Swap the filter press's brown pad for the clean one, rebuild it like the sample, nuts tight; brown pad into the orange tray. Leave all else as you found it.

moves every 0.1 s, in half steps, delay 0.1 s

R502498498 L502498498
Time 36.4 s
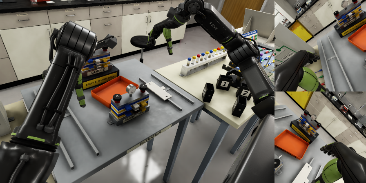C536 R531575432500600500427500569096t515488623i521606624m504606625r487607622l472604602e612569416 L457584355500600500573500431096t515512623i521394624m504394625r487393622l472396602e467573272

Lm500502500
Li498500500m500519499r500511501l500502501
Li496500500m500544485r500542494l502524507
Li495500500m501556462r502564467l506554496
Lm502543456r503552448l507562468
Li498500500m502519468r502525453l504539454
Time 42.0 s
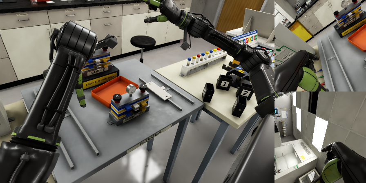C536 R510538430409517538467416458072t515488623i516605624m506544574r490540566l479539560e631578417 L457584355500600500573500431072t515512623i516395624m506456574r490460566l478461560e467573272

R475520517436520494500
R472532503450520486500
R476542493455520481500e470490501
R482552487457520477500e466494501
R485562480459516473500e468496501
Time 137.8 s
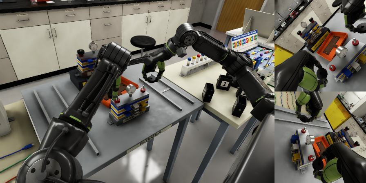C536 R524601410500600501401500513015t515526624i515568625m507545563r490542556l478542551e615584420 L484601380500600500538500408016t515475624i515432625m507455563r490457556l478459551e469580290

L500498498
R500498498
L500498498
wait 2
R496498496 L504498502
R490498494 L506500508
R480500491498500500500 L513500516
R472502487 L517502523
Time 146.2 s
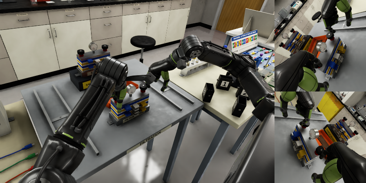C536 R528608404500600500405500531028t515515624i514574625m507544574r490540566l478539560e619586420 L490608375499600500503500400028t515485624i518428625m506457574r490460566l478461560e467587284

R469504479i501504500 L465502517i497494500
R468504495i500507500 L481504527i496491500
R474502509i500507500 L499502530i496490500
R481498521i499507501 L513500530i497489500
R491498528i499507501 L527500523500500500500i499491500
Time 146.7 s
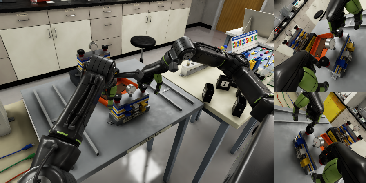C536 R520609401500600500404500529029t515516624i517577625m507544574r490540566l478539560e611585419 L484609380500600500505500400030t515485624i514423625m506457574r490460566l478461560e468587288

R501498534 L535500515i500493500
R511498536i498502500 L540498505
R521498529i498498500 L540496495i501502501
R529498517i498495499 L531496483i502505501
R530498505i499494499 L521498473i502508501
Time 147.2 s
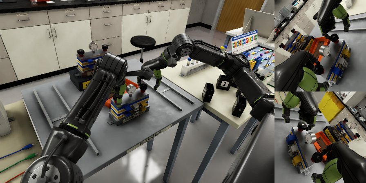C536 R522609409500600500405500530033t515515624i515584626m507544574r490540566l478539560e614586420 L491609382500600500505500400035t515485624i513413625m506457574r490460566l478461560e469587290

R524498491i499494499 L503498470i502508500
R519496479i500495500 L489500472i501509500
R511496472 L475500477i501510499
R501498464 L465500481i499509499
R487498460i502498500 L458500491i498505499
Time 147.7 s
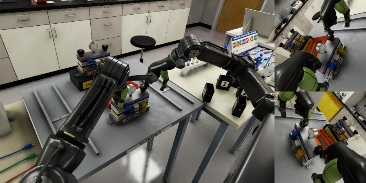C536 R528609406500600500405500531030t515515624i514577625m507544574r490540566l478539560e619587420 L492609376500600500503500400029t515485624i518424625m506457574r490460566l478461560e467587286

R475500465 L458500503
R469502479i501506501 L467502517i497494501
R470502493i500509502 L481502527i497492501
R474502509i500510501 L499502530i497492501e509490526
R479500521i499510501e488494498 L513500530i499490501
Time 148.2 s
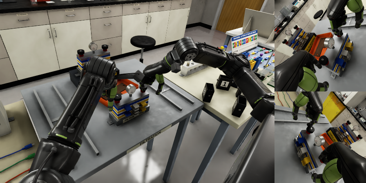C536 R521609400500600500404500530029t515516624i516575626m507544574r490540566l478539560e612586420 L483609379500600500505500400028t515485624i514428625m506457574r490460566l478461560e467587286

R489500528i499508500 L527498523i500491501
R499498534i498507500 L533498517i500494500
R505498524 L528498509i501498500
Ri498499500 Li502502500
R502498500i499496500 Li503504500
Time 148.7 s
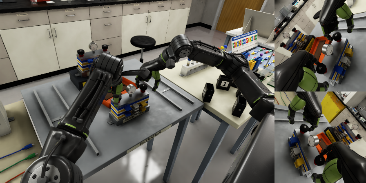C536 R520609406500600500405500530034t515515624i515585626m507544574r490540566l478539560e612585420 L488609383500600500505500400034t515485624i513415625m506457574r490460566l478461560e469587290

Ri499494500 Li502505500
Ri500493499 Li502506500
Ri500492499 Li501507500
Ri501492499 Li501508499
R510496506i501492500 L512498494i500509499
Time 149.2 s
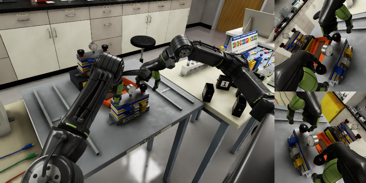C536 R519609406500600500405500530033t515515624i514583625m507544574r490540566l478539560e612586420 L488609383500600500505500400033t515485624i515417626m506457574r490460566l478461560e469586291

R519496515i501491500 L526498487i500509499
R527496515i501490500 L527496479i500510500
R530496509 L521496473i501512500
R528498493i501490499 L505498470
R523498479 L491498468i500509499
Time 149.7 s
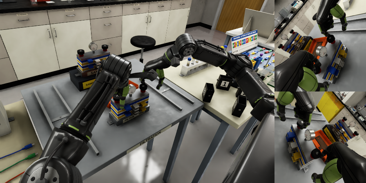C536 R525609409500600500405500530030t515515624i515577625m507544574r490540566l478539560e617586420 L494609380500600500504500400030t515485624i516423626m506457574r490460566l478461560e468586289

R513498472 L477498475
R503498466i501500500 L471500483i499500500
R491498464i501503501 L466500493i499497500
R481498467i501506501 L466500503i499495501
R475500477i501509502 L470500515i499492501
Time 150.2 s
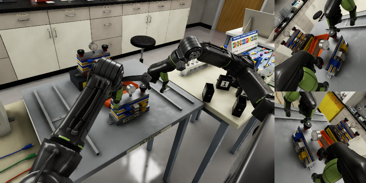C536 R526609401500600500405500530026t515515624i516569624m507544574r490540566l478539560e617586420 L487608375500600500504500400026t515485624i516432624m506457574r490460566l478461560e466588284

R470502489i500510501 L479502523i499490501
R472502503i500511501 L495502528i499488501
R477502517i499512501 L509502530i499487501
R487500528i499510500 L525500525i499488501
R497498534i498508500 L537498519i500491500
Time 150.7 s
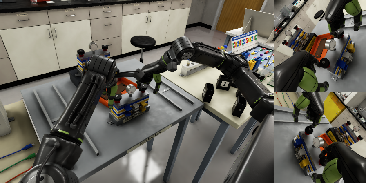C536 R519609401500600500404500529031t515516624i517579626m507544574r490540566l478539560e611586419 L484609381500600500505500400031t515485624i514421625m506457574r490460566l478461560e468588288

R511498534 L542496507i501496500
R521496531i498499500 L542496493i502501500e502492504
R527496519i499497500 L531498481i502504500e498492492
R528496507i499494500 L519498471i501506500
R526498493i500494500 L505498466i500506500
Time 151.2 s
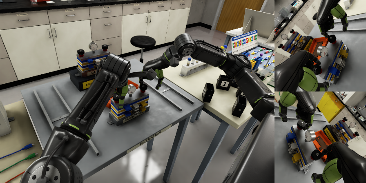C536 R524609409500600500405500530034t515515624i514584626m507544574r490540566l478539560e616587420 L493609380499600500505500400034t515485624i515416625m506457574r490460566l478461560e468586290

R523498481i501494500 L493498466i500507500
R515498471e512494500 L479498473i500505500
R507498464i502496500e504492500 L469498479i499505500
R493498460e484490499 L462498489
R479498463 L460500503
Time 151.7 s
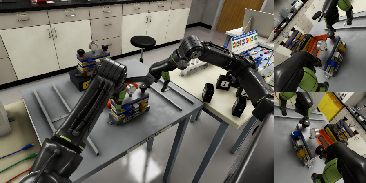C536 R529609404500600500405500531029t515515624i514575625m507544574r490540566l478539560e620586420 L490609374500600500504500400029t515485624i516425625m506457574r490460566l478461560e466587283

R471500475i501503500 L469500517i498498500
R468502491i500506500 L481500527
R470500505i500506500 L497500530i499496500
R477498517i499508501 L511498532
R485498529i499508501 L523496525i500496500
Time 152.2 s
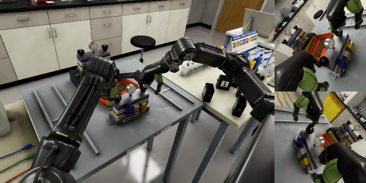C536 R521609400500600500404500530028t515516624i517574625m507544574r490540566l478539560e612585419 L483609379500600500505500400029t515485624i514425625m506457574r490460566l478461560e467588286

R495498536i498508500 L535498519i501495500
R509500540500500500500 L546498509500498500500
R523498535500498502500 L550496496500494500500i502500500
R531496521500496502500i498499500 L543496483500492500500i503505500
R532496509500494500500i499496500 L529496471500490500500i503507500
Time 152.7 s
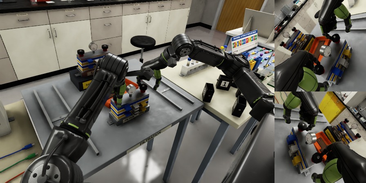C536 R523609409500600499404500528033t515516624i515584625m507544574r490540566l478539560e616587420 L493609382500600500510500400034t515485624i515415625m506457574r490460566l478461560e469586290

R526498495500494500500i500495500 L511496468500490500500i502508500
R522498485502494500500i501495500 L497498468500488500500i500505500
R515498475500494500500 L487498472500488500500i499502500e493492476
R509498466500494498500 L479498479500490500500i499500500
R499498460500492498500i503495500 L472498487500488500500i498497500
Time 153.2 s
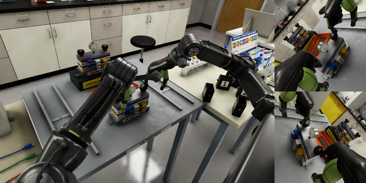C536 R528609407500600500403500524032t515515624i513581625m507544574r490540566l478539560e621588420 L493609375500600500519500402029t515485624i516425625m506457574r490460566l478461560e467585286

R485498458500492500500 L468500495500488500500
R473500475500492500500i502502501 L470500509500488500500i498495500
R468502489 L479502521500488500500i499495500
R472500503500494500500i500505501 L493500528500488500500i499495501
R474500515500494500500i499506500e480496499 L503498532500488500500i500496501
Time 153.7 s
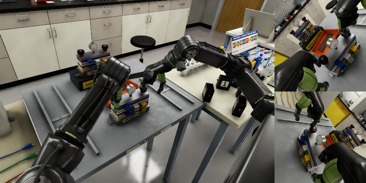C536 R523609400500600500402500518029t515515624i517574626m507544574r490540566l478539560e615587420 L486609376500600500530500405030t515485624i514422625m506457574r490460566l478461560e467585285

R483498525500494500500i498506500e488494498 L517496531500490500500
R489498534500496500500i498510500 L529498529500490500500
R483500535i497512501 L519500531i502500500
R475500531i496511500 L507500534i503503500
R482502513i497502500 L501500524i502504500
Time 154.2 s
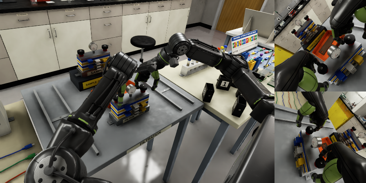C536 R517609406501600499401501513032t515516624i516582626m507544574r490540566l478539560e611587420 L488609385500600500539500408032t515485624i514418626m506457574r490460566l478461560e471583293

R494498498i499497500 L500498506
Ri500496500
Ri501496500
hold
hold
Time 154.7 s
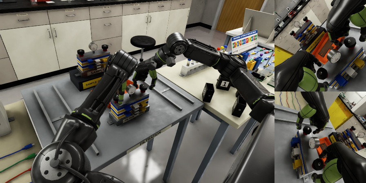C536 R516609407500600499401500513031t515515624i515579626m507544574r490540566l478539560e610587419 L488609387500600500538500408031t515485624i516421626m506457574r490460566l478461560e472583296

hold
R500500498
hold
R500498498
L500498498
hold
Rt500509500i500490500 Lt500491500i499510499
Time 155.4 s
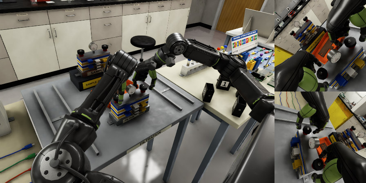C536 R516610407500600499401500513031t515515624i515578626m507544574r490540566l478539560e609587419 L488609387500600500538500408031t515485624i516421626m506457574r490460566l478461560e471583296

R500500496502498502500t500512500i500487500 L500500498t500489500i499512499
Rt500511500i500488500 L500502496502500500500t500489500i500512500
Rt500504500 Lt500492500i500504500
R502498498500502500500t501504499i501493498 Lt500501500
R502500498500506500500t501512497i502485496m500500497r500500497l501501498 L500498498500504500500t500494499i501508498m500500499r500500498l501499499
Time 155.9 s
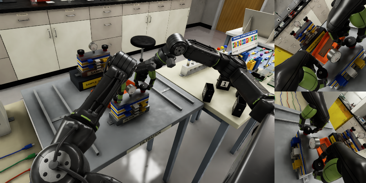C536 R516610407499600500401499513018t515524625i515569626m507544574r490540566l478539560e610587419 L488610387500600500538500408016t515475625i515431626m506457574r490460566l478461560e471584295

R502500498500520500500t502519495i503478493 L500500500500518500500t501487496i502516495m500500497r500500497l501500497
R502498498500546500500t502519494m500500497r500500497l501501497 L502498498500546500500t502482495i503519494
R500498496500570500500t503520495i503477493m500500497r500500497l501500497 L502498496500572500500m500500497r500500497l501500497
R500496496500586500500t505520495m500500497r500500497 L502498496500588500500t499481494i503519494m500500497r500500497l501499497
R500496496500592500500t508520495i503479493m500500497r500500497l500500498 L502498498502590500500m500500497
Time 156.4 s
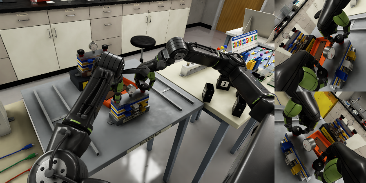C536 R516610407500600500414500551015t510525624i515566626m507544570r490540562l479540556e607585419 L488610387500600500499500400014t518474624i515433625m506457570r490460563l479461556e470587294

R502496498502584500500t510521494m500500497r500500497l500500498e441468482 L502498498502582500500t498482495m500500497r500500497l500500498
R502496498502564500500 L502498498502564500500m500500497l500500498
R504496498500532500500t511521494m500500497r500501497l500501498 L502498498500534502500t497482495m500500497r500499497l500500498
R504496498500510500500
Rt512521494m500500497l500501498 L504496498500502500500t495482495i503520494m500499497r500499498l500499498
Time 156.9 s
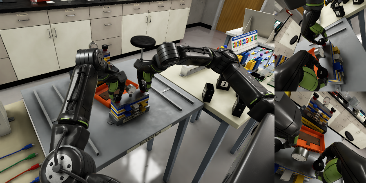C536 R515610407500600500453499588014t510525624i516566625m507544566r490541558l479540553e596579416 L488610387500600500447500415014t519474624i515433625m506457566r490460559l479460553e472591299

R502496498
Ri502480493m500501498r500501499l500501498
Rt507513498i501488497m500501500l500500499 Lt497489497i502512497
Rt501502500i500498500m500500501r500500501l500500501 L502498496t500498500i500502500m500500501l500500501
Rt500498500i500502500r500499501 Lt500502500i500498500
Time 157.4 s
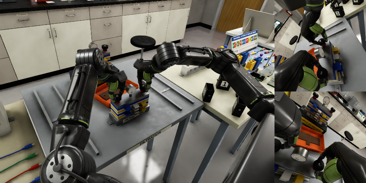C536 R516610407500600501453499588016t511525624i516566626m507545563r490542557l478541551e596579416 L488610387501600500447501415016t518474624i515432625m506456563r490459557l478459551e472591299

Rt500497500i500504500 Lt500504500i500496500
Rt501493500i500508500m500499502r500500501l500500501 L502498498t499508500i500493500m500501502r500500502l500501501
Rt502481500i500522499m500499505r500500503l501498503 Lt498520500i500479500m500501505l500500503
Rt503482500m500499507r500499503l500499503 Lt498518500i501482500m500500506r500499505l500500503
Rt503487500i499513499m499500506 Lt498513500i501488500m500500506r500501504l501501503
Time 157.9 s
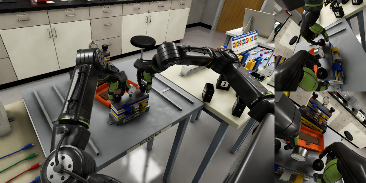C536 R516610407500600501454499589035t512512625i516582626m507543567r490541560l479540554e596579415 L488610387501600500447501415035t517488625i514418626m506457567r490459559l478460554e473591299

Rm499501505r500500502l500500502 Li501495500m500500505r500500502l500500502
Rr500500502 Lt499501500m500500504r500500502l500500502
Rt501500500m500500502 Li501497500r500500503l500500502
Rr500500502l500500502 Li501497499r500500502
Rr500500502 Lr500500502l500500501
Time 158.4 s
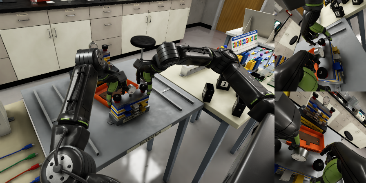C536 R516610407500600501453499589047t515504624i515589625m506543574r491540563l478540557e596579415 L488610387501600500447501415047t515496624i515412626m506456574r490460564l478460558e472591299

R502496498 L504496500r500500502l500500501
R502488498r500500502l501500501 L504488500
R502474498l501499501 L502474498l501501501
R502462498500498500500l501500501 L502460496500500502500l501501501
R506454498500494500500l500500501 L502454492500496502500e504470502
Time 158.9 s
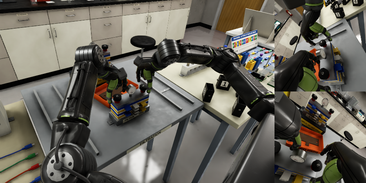C536 R516606407500600501453499588047t515504624i515589625m506543574r491540565l479539559e595578415 L488606387501600500447501415048t515496624i515409625m506456574r490460566l478461559e473590300

R514454500500490500500 L498456486500492500500i500501501e500472494
R524462501500480500500 L493462476500484500500e491478480
R530470501500472500500 L491468470500480500500
R536474501500468500500 L491476466500476500500i500501500
R536476501500468500500 L491478464500474500500
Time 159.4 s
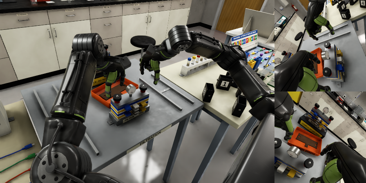C536 R522596407500600501436499577047t515504624i515589625m506543574r491540566l479539560e604575417 L486596381500600500460500408048t515496624i516410626m506456574r490460566l479461559e471583294

R536476501500466500500 L491476464500474500500
R538478499500466500500 L491476464500474500500
R538478501500466500500 L491478464500476500500
R536478501500466500500 L491478464500476500500
R534478501500468500500 L491478466500476500500
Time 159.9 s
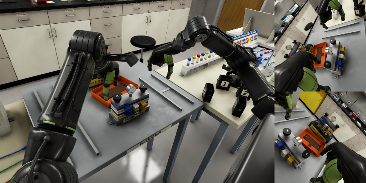C536 R532590408499600501415499552047t515504624i515589625m506543574r491540566l479539560e617578419 L484590371500600501484501401047t515496624i516410626m506456574r490460566l479461559e467580284

R530480499500472500500e534498499 L491480470500478500500
R522486499500480498500e524498499 L493486478500486500500
R514490500500490500500 L498492486500492500500
L500496494
hold
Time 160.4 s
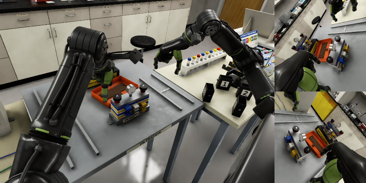C536 R537587408499600501408499538047t515504624i515589625m506543574r491540566l479539560e622578418 L482587367500600501496501400047t515496624i516410626m506456574r490460566l479461559e467578280

hold
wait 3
R502496496
hold
R502498498500498500500
hold
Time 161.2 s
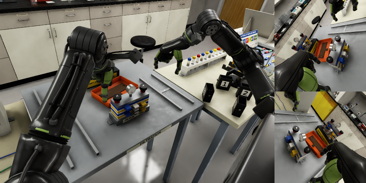C536 R537587408499600501408499538047t515504624i515589625m506543574r491540566l479539560e623578418 L482587367500600501496501400047t515496624i516410626m506456574r490460566l479461559e467578280

hold
hold
hold
hold
hold
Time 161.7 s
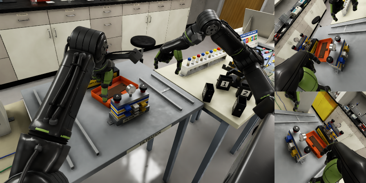C536 R537587408499600500407499538047t515504624i515589625m506543574r491540566l479539560e623578418 L482587367500600501496501400047t515496624i516410626m506456574r490460566l479461559e467578280

hold
hold
hold
hold
hold
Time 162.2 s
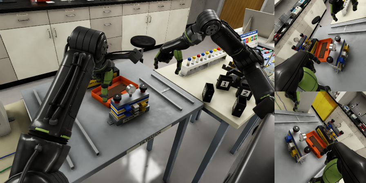C536 R537587408499600500407499538047t515504624i515589625m506543574r491540566l479539560e623578418 L482587367500600501496501400047t515496624i516410626m506456574r490460566l479461559e467578280

done
